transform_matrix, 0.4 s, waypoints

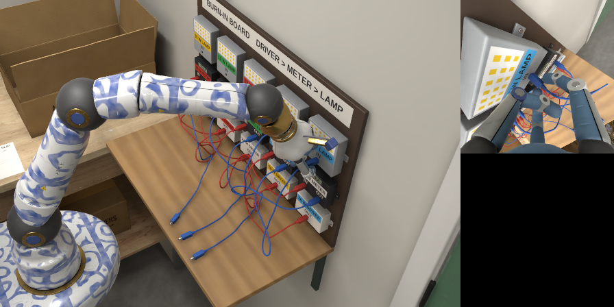R 617 -232 266, 55 0 -84, -84 0 -55, 28, tips 0 28 102, 16 10 146, -16 10 146. Base. Camera 25 -831 1053, 40 61 -68, 85 -53 2
matrix: 0.001 -0.837 0.547 0.617 -1.000 -0.002 -0.001 -0.232 0.002 -0.547 -0.837 0.266; gripper: 0.028; thumb: 0.000 0.028 0.102; index: 0.016 0.010 0.146; middle: -0.016 0.010 0.146
base: 0.000 0.000 0.000

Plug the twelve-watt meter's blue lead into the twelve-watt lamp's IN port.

matrix: 0.001 -0.863 0.505 0.578 -1.000 -0.001 -0.001 -0.226 0.002 -0.505 -0.863 0.283; thumb: 0.000 0.029 0.102; index: 0.017 0.010 0.146
